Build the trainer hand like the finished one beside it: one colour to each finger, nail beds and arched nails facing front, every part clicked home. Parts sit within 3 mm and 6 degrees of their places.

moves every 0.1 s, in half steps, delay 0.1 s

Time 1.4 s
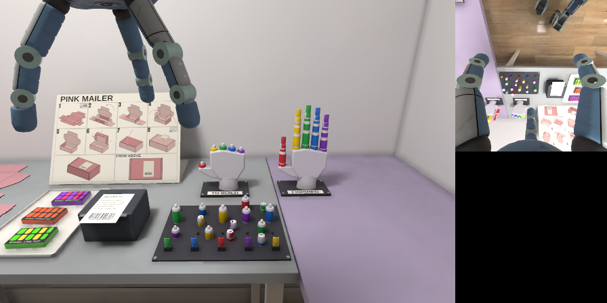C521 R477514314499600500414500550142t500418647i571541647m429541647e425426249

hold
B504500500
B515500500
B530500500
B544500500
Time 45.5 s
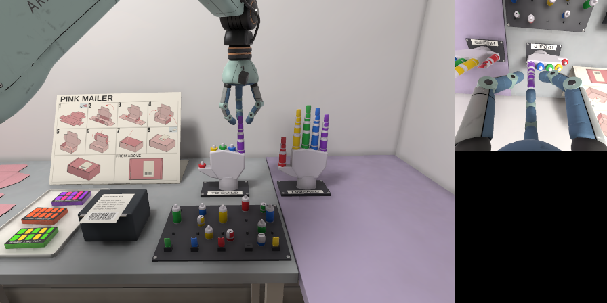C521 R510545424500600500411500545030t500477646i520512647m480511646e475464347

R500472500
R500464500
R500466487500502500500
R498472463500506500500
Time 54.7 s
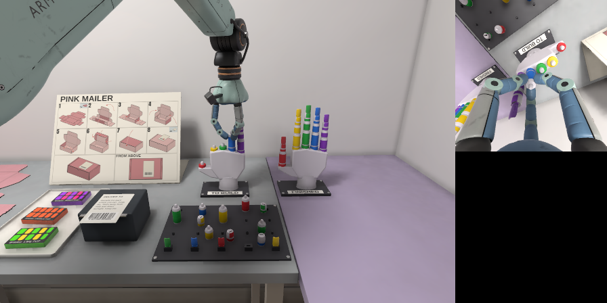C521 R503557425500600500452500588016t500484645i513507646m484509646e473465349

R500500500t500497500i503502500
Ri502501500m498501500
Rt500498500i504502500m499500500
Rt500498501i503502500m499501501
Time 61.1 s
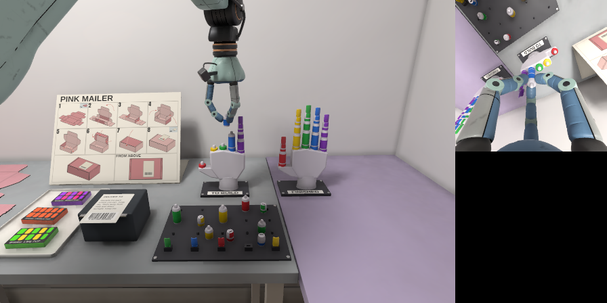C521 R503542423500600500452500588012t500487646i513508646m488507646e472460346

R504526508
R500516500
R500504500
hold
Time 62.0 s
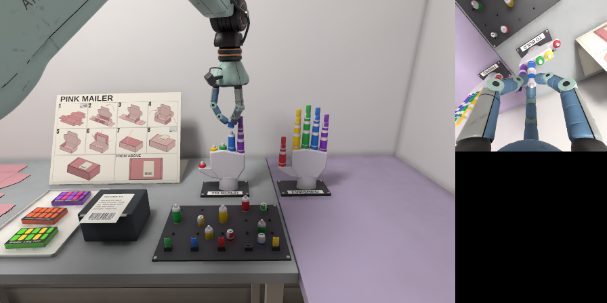C521 R504547425500600500452500588011t500487646i513507646m489507646e472463347

R500514500
R500514500t500519489i475486483
R500514500
R500518500
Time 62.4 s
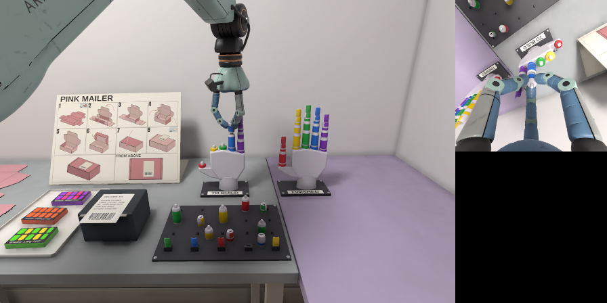C521 R504550426500600500452500588010t500487645i513507646m489506646e473463348

R500524500
R500526500
R500528500
R500528500
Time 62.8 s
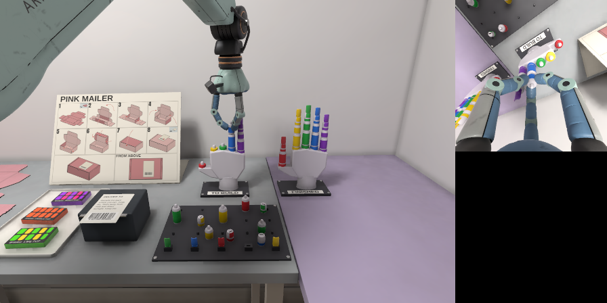C521 R504551425500600501452499588010t500488645i513507645m489506645e473464348

hold
hold
R500514500
R500506500
R500502500
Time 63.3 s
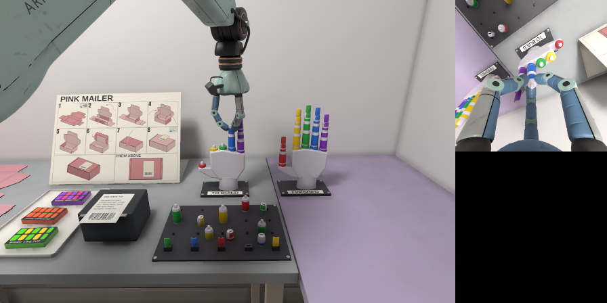C521 R504551426500600500452500588010t500488645i513507645m489506645e473464348

R500498500
hold
R501498498
hold
R500498500
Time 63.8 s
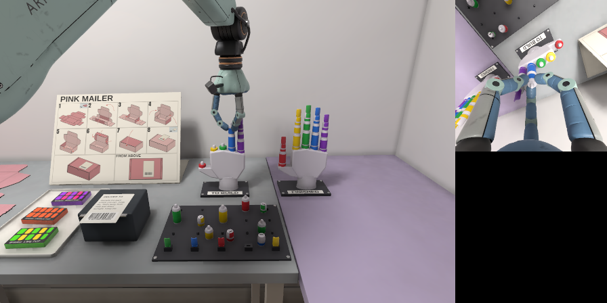C521 R504551426500600500452500588011t500488645i513507646m489506646e473464348

Rt500514492i481489488m519489487
Rt500505498i493496497m507496497
Rt500499500i501501500m499501500
Rt500497500i503502500m497502500
Rt500496500i503502500m496502500
hold
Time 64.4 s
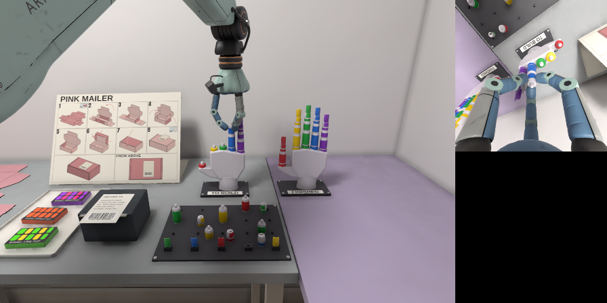C521 R504551426500600500452500588017t500484646i516509646m486508646e473464348

Rm497502500
Rt500498500
R500498500t500497500i501501500m498501500
R500488500
R500478500
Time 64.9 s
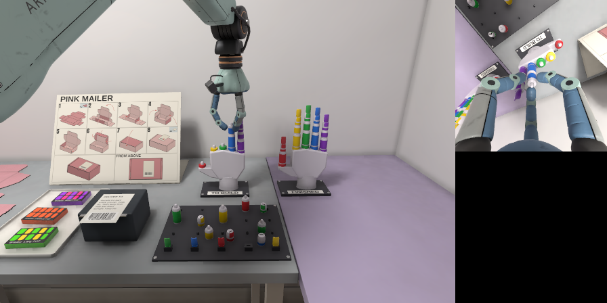C521 R504550426500600500452500588024t500480646i517510646m483510646e473464348

R498468499m499501500
R500462497
R500452490500498500500
R500450477500494500500
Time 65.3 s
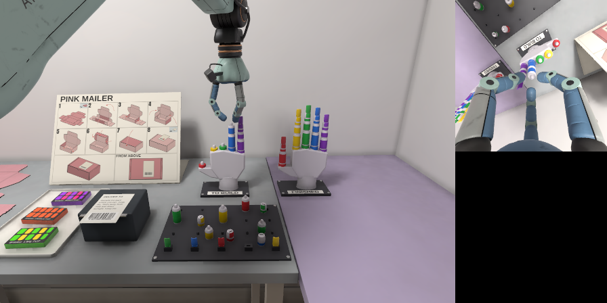C521 R504541425500600500452500588025t500480646i518510646m482511646e472461346

R501468444500484500500
R503498416498472499500
R509530408498462499500
R516554416500456500500
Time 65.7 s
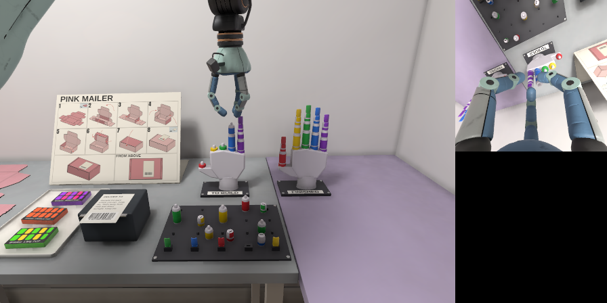C521 R505540409500600500436500577025t500480646i518510646m482511646e470449335

R521570422499452502500
R523574426497450500500
R521576428498446499500
R521574428498446499500
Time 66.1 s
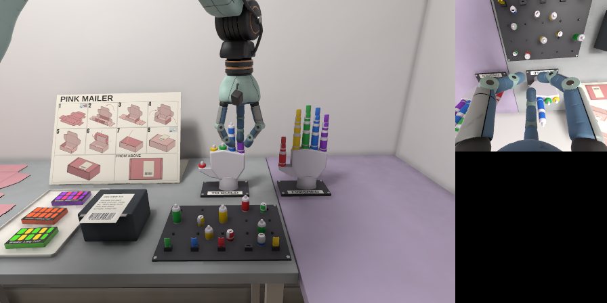C521 R509556393500600500412500548025t500480646i518510646m482511646e472446329

R523576429498446499500
R523576429500448500500
R523576429500452500500
R523574429498456499500
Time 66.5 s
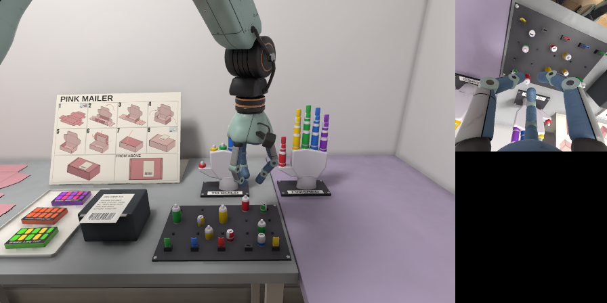C521 R514572377499600500401499512025t500480646i518510646m482511646e478448328

R521568435498464499500
R516564444500474500500
R512552459501484498500
R507536475
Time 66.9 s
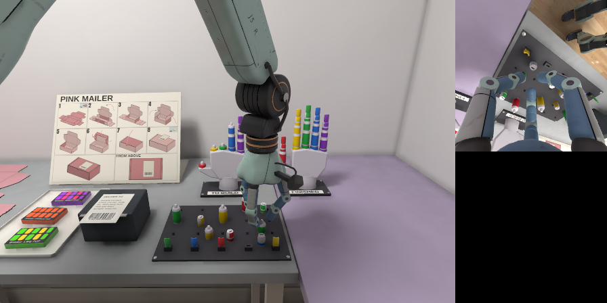C521 R518586365499600500400499491025t500480646i518510646m482511646e484452329

R503518490498498499500
hold
hold
hold
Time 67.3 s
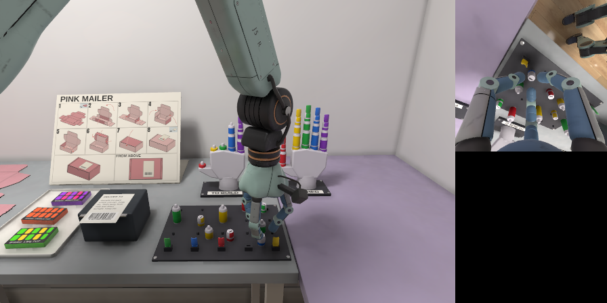C521 R518588364500600500400500490025t500480646i518510646m482511646e485453329

hold
R500512500
R500522500
R500524500
R500522500
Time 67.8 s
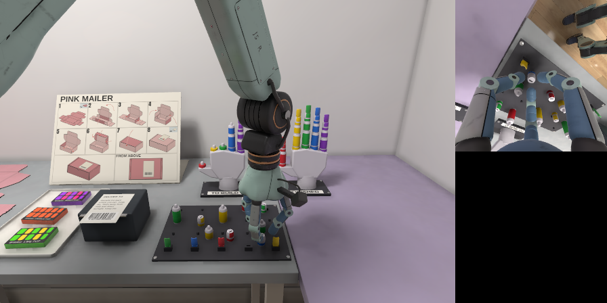C521 R518591364500600500400500490025t500480646i518510646m482511646e486455331

R500516500
R500508500
R500504500
hold
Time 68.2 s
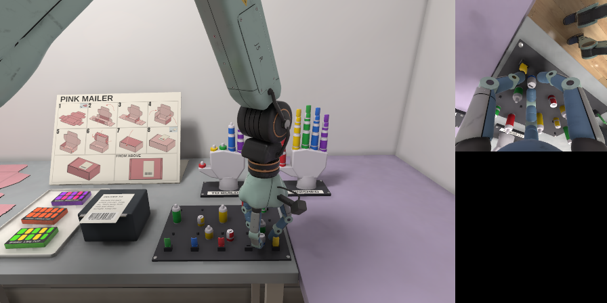C521 R518594364500600500400500490025t500480646i518510646m482511646e487457332

hold
hold
Rt500504500i497498500m503498500
hold
Ri497498500m503498500
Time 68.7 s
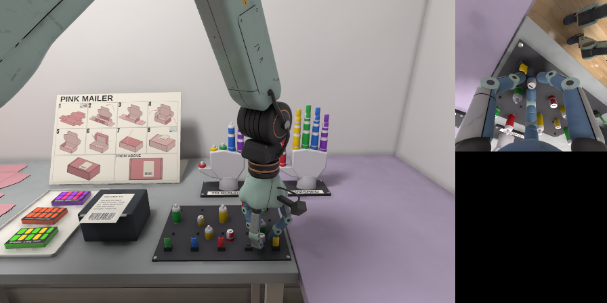C521 R518594364500600500400500490021t500482646i516509646m484510646e487457332

Rt500504500i496498500m504498500
Rm504498500
Rt500504500i496498500m504498500
Rt500504500i496498500m502499500
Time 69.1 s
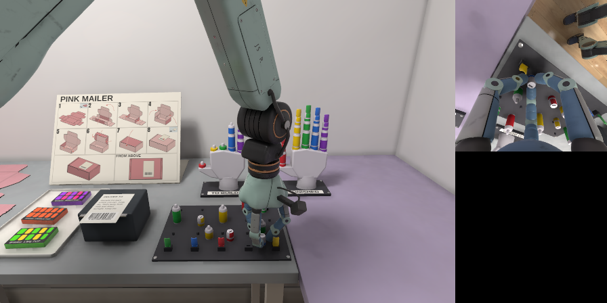C521 R518594364500600500400500490013t500486646i513508647m487508647e487457332

Rt500501499i497498498m503498498
Rt500506496i491494494m510494494
Rt500511494i485491490m516490490
R500492500t500513494i483491490m517491490
R500476500t500512494
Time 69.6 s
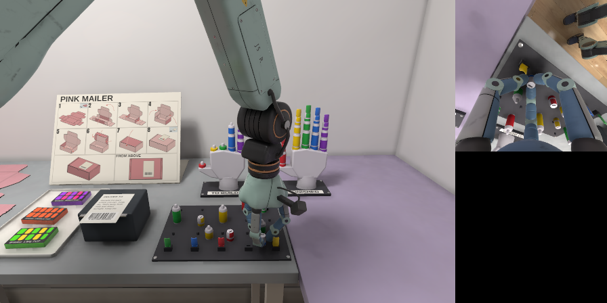C521 R518594364500600500400500490010t500487645i512506646m488506646e487456332

R495460509500508500500
R491448524500524500500
R487444539500542500500
R486444547502560501500
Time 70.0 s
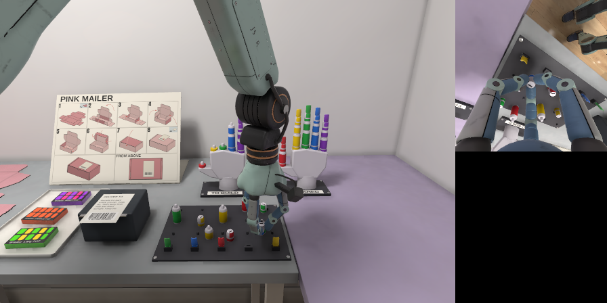C521 R517585367500600500400500502010t500488646i512506646m489506646e482451329

R483446550502570501500
R486452547500570500500
R485454544500572500500
R486460540502570501500
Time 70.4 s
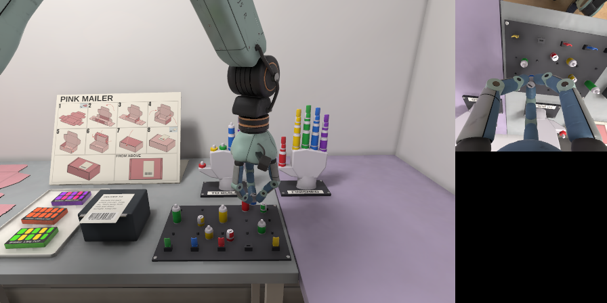C521 R514574378501600500414501550010t500488646i512506646m489506646e477448329

R487462539502572501500
R489462537500572503500
R489462537500570503500
R489464537500570500500
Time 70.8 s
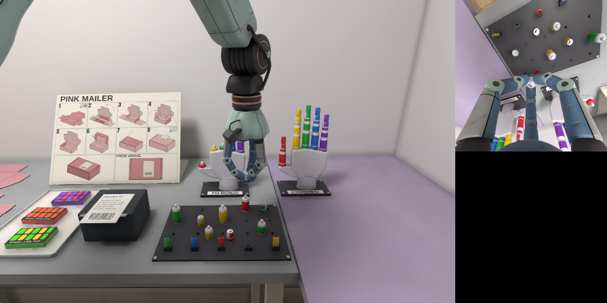C521 R511565386500600500452500588010t500488646i512506646m489506645e474447329

R488464534500570500500
R488464534502572501500
R489464537502572501500
R489464537500570500500
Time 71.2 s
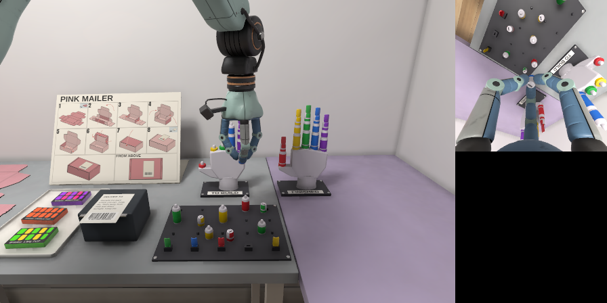C521 R509557394500600500503500600010t500488646i512506646m489506645e472447331

R489462537500572500500
R489462537502572501500
R489462540502572501500
R488460541500572500500
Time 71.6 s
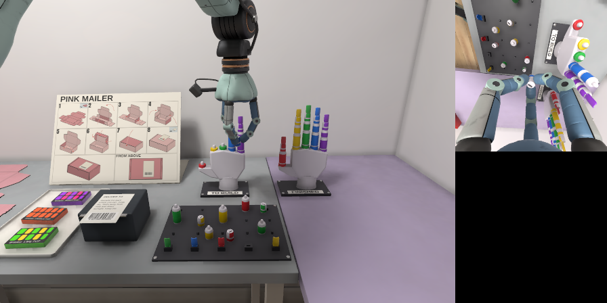C521 R506549402500600500554500584010t500488646i512506646m489506645e471448333

R487462546500570500500
R489464553502570501500
R492470562502568501500
R496480570500564500500m516493491
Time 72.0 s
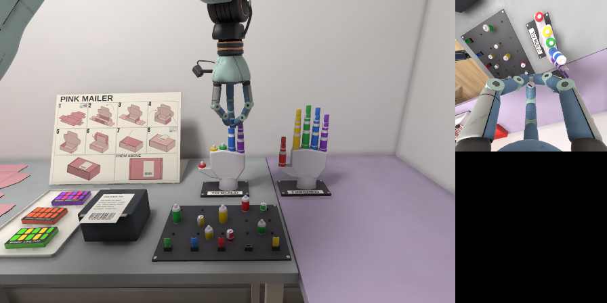C521 R504540413500600500589500546010t500488646i512506646m489506645e470453338

R499496566500550500500
R500510548500528500500
R501512528
R500506510503502500500
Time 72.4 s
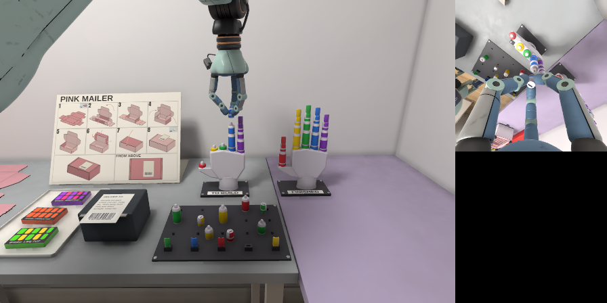C521 R504540425500600499599500517010t500488645i512506646m489506646e472461347

R499502502
hold
hold
hold
R501506498499506507500t500514492i481490488m518491489
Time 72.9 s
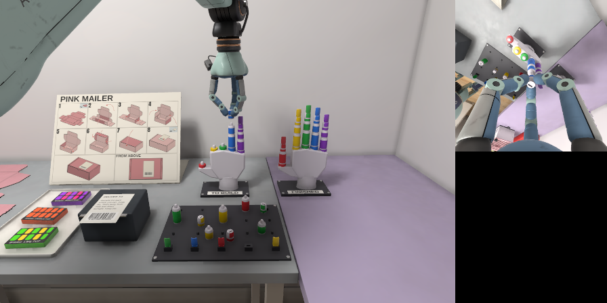C521 R503541426500600500599500517010t500488645i512506646m489506646e472461346

R502514497499512512500i481489487m519491488
R504516498499510507500
R502512501t500514492
R499512502
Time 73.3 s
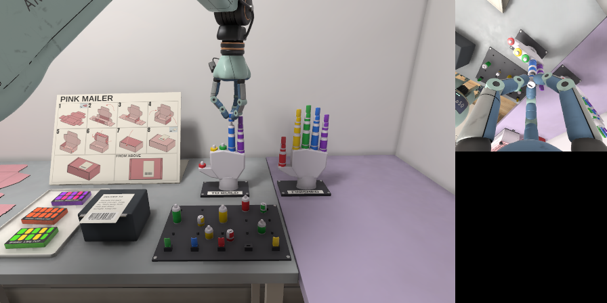C521 R504543425495600500599505511009t500488645i512506645m489507645e473463347

R500514500i480490487
R500520500
R500524500
R500528500
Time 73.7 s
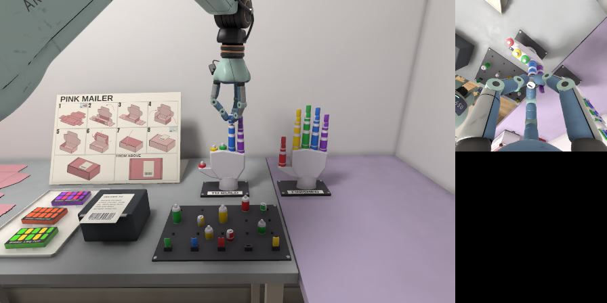C521 R504545425495600501599505511009t500488645i512506645m489506645e473463347

R500530500
R500528500i480489488m518489489
hold
hold
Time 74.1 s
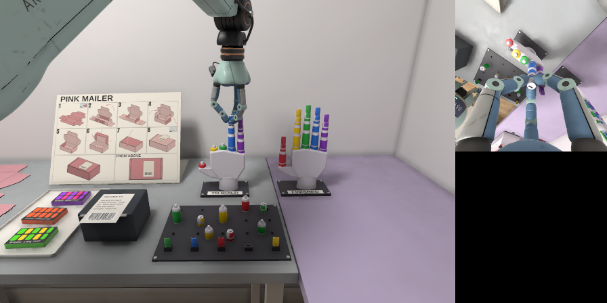C521 R504546425495600501599504511009t500488645i512506645m490506644e474464347

R500510500
R500502500
R500500500
R500496500
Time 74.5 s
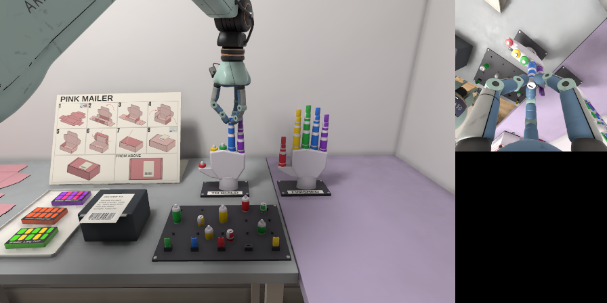C521 R504546425495600500599505511010t500487645i512506645m489506645e474464347

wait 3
Rt500507496i489494494m510494494
Rt500499500i499500500m501500500
Rt500498500i502501500m498501500
Rt500497500i503502500m497502500
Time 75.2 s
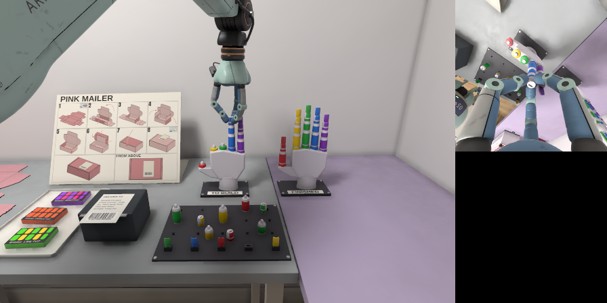C521 R504546425495600500599505511012t500486646i513507646m488506646e474464347

hold
hold
Rt500498500i501501500m498501500
Rt500498501i501501500m497502501
R500494500t500497501
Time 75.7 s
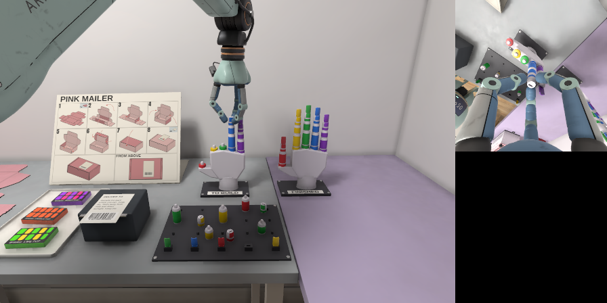C521 R504546425495600500599505511019t500482646i516509646m485508645e474464347

R500482500
R500472500i501501501
R500464500
R498466486500494500500
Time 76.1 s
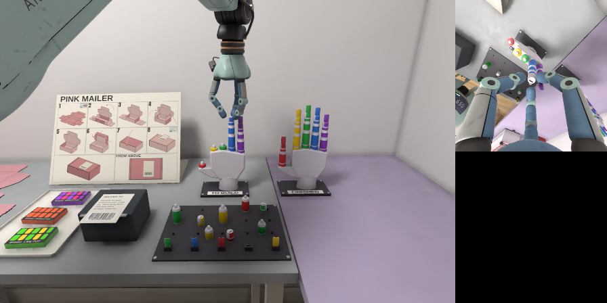C521 R504540425495600500599505511023t500480646i517510647m483509646e473462347

R498472463500482500500
R495490438498466499500
R491512421498446499500
R485530419498434499500
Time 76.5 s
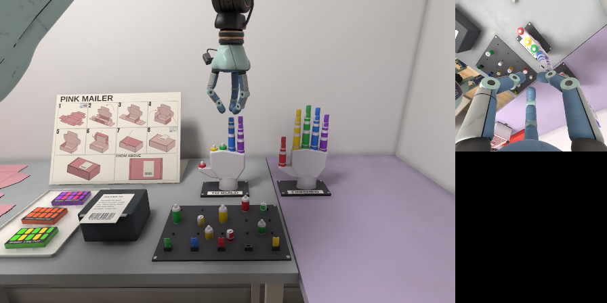C521 R502538413496600499593504535023t500480646i517510647m483509646e471452338

R483540428500430500500
R481546440501430498500
R481548447500430497500
R480546448498428499500
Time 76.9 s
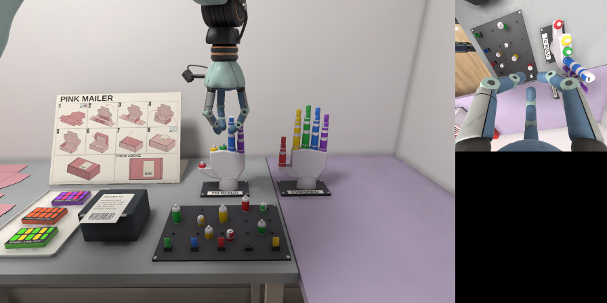C521 R499548399498600498563503578023t500480646i517510647m483509646e468445330

R480544451500428500500
R482544452501428498500
R483544451501428498500
R480546451500426500500
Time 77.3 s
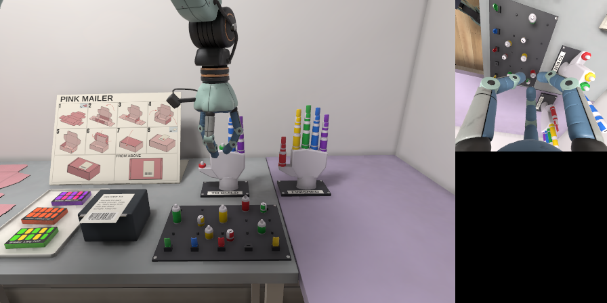C521 R495557389500600498514502599023t500480646i517510647m483509646e466442326

R480546451500428500500
R481546450500428500500
R481548447500428500500
R478552444500428500500
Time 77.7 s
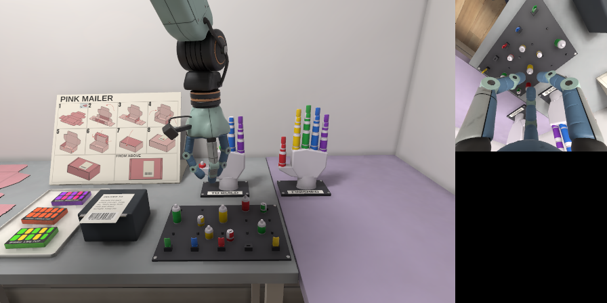C521 R490568378500600499461501592023t500480646i517510647m483509646e466441324

R477556441500428500500
R477558439502432501500
R477558439502442501500
R480552448500458500500
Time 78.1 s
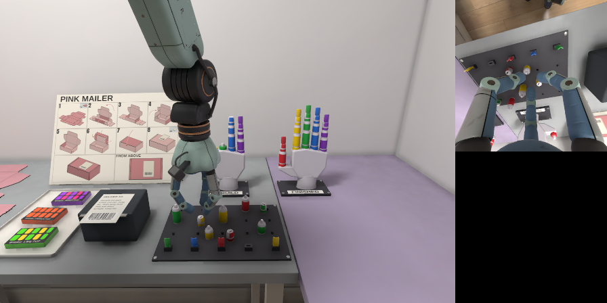C521 R485580364500600500422500562023t500480646i517510647m483509646e467442325

R487542464500476500500
R494528482
R498512493
R498502499
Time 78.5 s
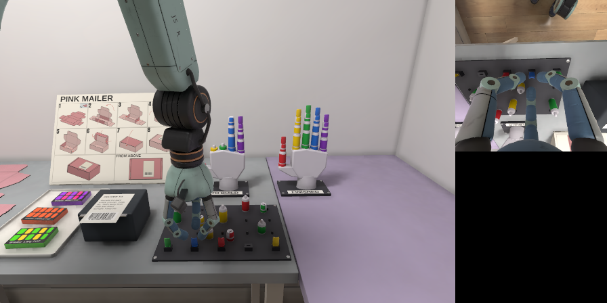C521 R483586359500600500416500554023t500480646i517510647m483509646e468444328

hold
hold
hold
R500512500
R500522500
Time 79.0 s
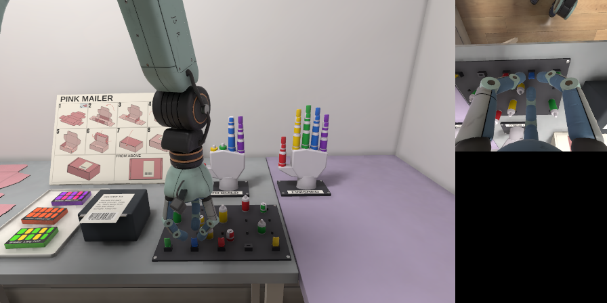C521 R483587359500600500416500554023t500480646i517510647m483509646e469444328

R500526500
R500522500
R500516500
R498508499
